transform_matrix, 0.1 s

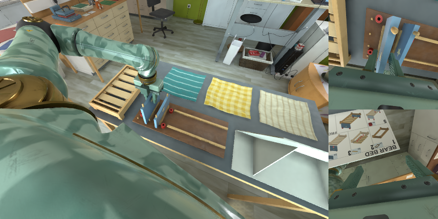R 478 -427 385, -20 -28 -94, 32 -93 20, 110. L 335 301 116, -1 -1 -100, 25 -97 1, 30. Base. Head 37 56. Camera 97 43 545, 44 34 -83, 60 -80 0
right matrix: 0.927 0.317 -0.198 0.478 0.258 -0.926 -0.275 -0.427 -0.271 0.204 -0.941 0.385; gripper: 0.110
left matrix: 0.969 0.245 -0.007 0.335 0.245 -0.969 -0.007 0.301 -0.008 0.005 -1.000 0.116; gripper: 0.030
base: 0.000 0.000 0.000
head: 0.649 0.981

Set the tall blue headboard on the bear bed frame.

left matrix: 0.969 0.245 0.000 0.334 0.245 -0.969 -0.002 0.302 -0.001 0.002 -1.000 0.116; gripper: 0.000
